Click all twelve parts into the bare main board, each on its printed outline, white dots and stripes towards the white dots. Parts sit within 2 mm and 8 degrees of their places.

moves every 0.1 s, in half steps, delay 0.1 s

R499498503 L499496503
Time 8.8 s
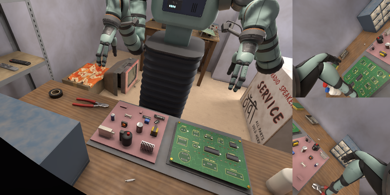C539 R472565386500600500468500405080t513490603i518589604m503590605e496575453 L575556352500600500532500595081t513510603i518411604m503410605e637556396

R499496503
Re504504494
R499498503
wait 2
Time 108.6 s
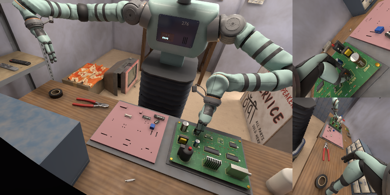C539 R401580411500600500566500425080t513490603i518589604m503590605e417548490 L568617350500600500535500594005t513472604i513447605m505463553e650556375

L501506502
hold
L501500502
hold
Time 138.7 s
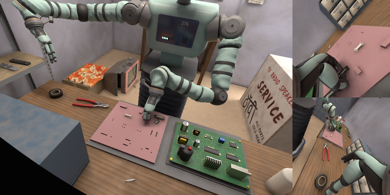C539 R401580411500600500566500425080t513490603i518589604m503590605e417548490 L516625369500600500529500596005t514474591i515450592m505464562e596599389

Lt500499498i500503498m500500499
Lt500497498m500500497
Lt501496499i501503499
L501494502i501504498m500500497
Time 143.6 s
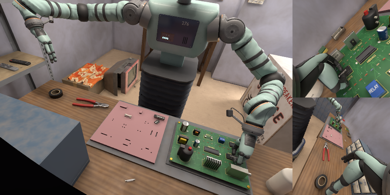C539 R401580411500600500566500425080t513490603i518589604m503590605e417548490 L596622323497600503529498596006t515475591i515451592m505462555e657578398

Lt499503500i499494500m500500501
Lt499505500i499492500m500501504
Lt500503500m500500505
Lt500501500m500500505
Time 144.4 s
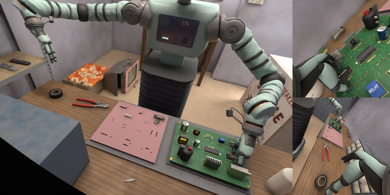C539 R401580411500600500566500425080t513490603i518589604m503590605e417548490 L596622323497600503529498596014t514480591i514442592m505463562e657578398

L499482503501502502500
L494470505501506502500
L483464511498516501500
L471460519498528501500
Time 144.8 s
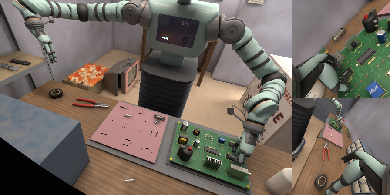C539 R401580411500600500566500425080t513490603i518589604m503590605e417548490 L595619324496600503531498595014t514480591i514442592m505463562e658576397

L458466528500538500500
L445476534500548500500
L438486537499554503500e487500482
L436492538499556503500e479508481
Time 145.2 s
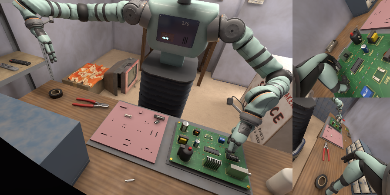C539 R401580411500600500566500425080t513490603i518589604m503590605e417548490 L584612330497600503561499580014t514480591i514442592m505463562e657572393

L436496541501554502500
L436498541498554501500
L435498539498556501500
L435498539501556502500
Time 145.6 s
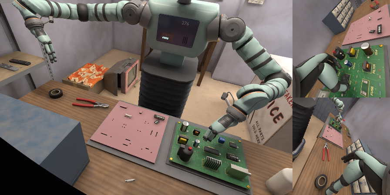C539 R401580411500600500566500425080t513490603i518589604m503590605e417548490 L570612339498600503588500548014t514480591i514442592m505463562e651574387

L435498539501554502500
L436496541498554501500
L436496541498554501500e444516468
L435496539498556501500e437516467
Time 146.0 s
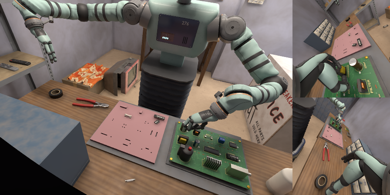C539 R401580411500600500566500425080t513490603i518589604m503590605e417548490 L555612347499600503600500508014t514480591i514442592m505463562e641577380

L435498539498556501500
L436498541498554501500
L437502540498554501500
L437508540498554501500
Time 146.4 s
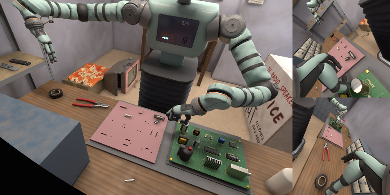C539 R401580411500600500566500425080t513490603i518589604m503590605e417548490 L541612356500600502594501467014t514480591i514442592m505463562e626578372

L442514536498550501500
L453520530498544501500
L467522523498532501500
L479520515498520501500
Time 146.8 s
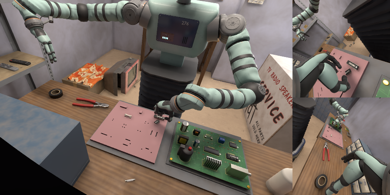C539 R401580411500600500566500425080t513490603i518589604m503590605e417548490 L528616363500600500576500435014t514480591i514442592m505463562e612579370

L491512509498512501500
L498506505
L503502501
hold
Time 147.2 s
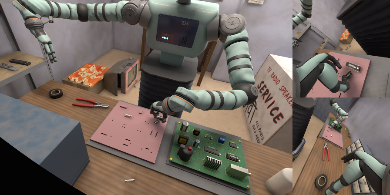C539 R401580411500600500566500425080t513490603i518589604m503590605e417548490 L526619364500600500571500429014t514480591i514442592m505463562e609580370

hold
hold
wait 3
L503500501
L502504499
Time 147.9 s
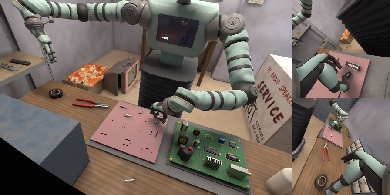C539 R401580411500600500566500425080t513490603i518589604m503590605e417548490 L526620364500600500571500430014t514480591i514442592m505463562e609580370

L502510499500502500500
L504514500502504499500
L504516500
L503518501
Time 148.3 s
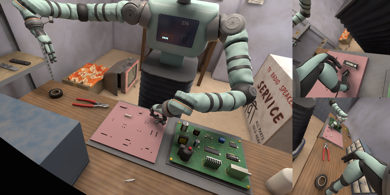C539 R401580411500600500566500425080t513490603i518589604m503590605e417548490 L527623364501600501570500429014t514480591i514442592m505463562e608582371

L501512502
L503504501
L503500501
hold
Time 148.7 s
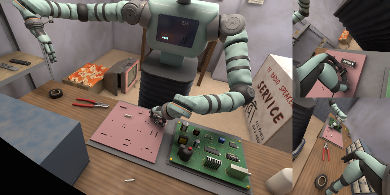C539 R401580411500600500566500425080t513490603i518589604m503590605e417548490 L527625364501600501570500429014t514480591i514442592m505463562e608582371

hold
Lt501497500i500503500
Lt501495500i501505500
Li500505500
Lt500497500i500505500
Lt500498500i500505500
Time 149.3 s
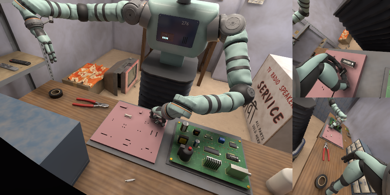C539 R401580411500600500566500425080t513490603i518589604m503590605e417548490 L527625364500600500570500429008t515475591i515447592m505463562e608583372

Lt500498500i501505500
Lt500498500i501505500
Lt500501499i500502499
Lt500498498i500504497m500500498
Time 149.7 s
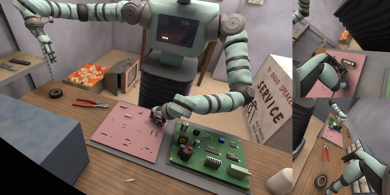C539 R401580411500600500566500425080t513490603i518589604m503590605e417548490 L526625364500600500570500429005t515474591i515450593m505463562e608582371

Lt500497498m500500497
Lt501495498i501504498
L503494501m500500497
L503488501
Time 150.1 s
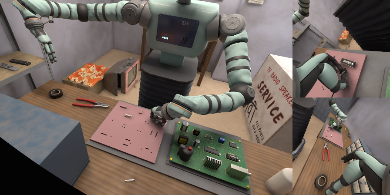C539 R401580411500600500566500425080t513490603i518589604m503590605e417548490 L527625364500600500570500429005t515475591i515451592m505463559e608582371

L506474499498496501500m500500497e506498499
L514462497498488501500
L529452495500478500500
L543444488500466500500t500496498m500499498
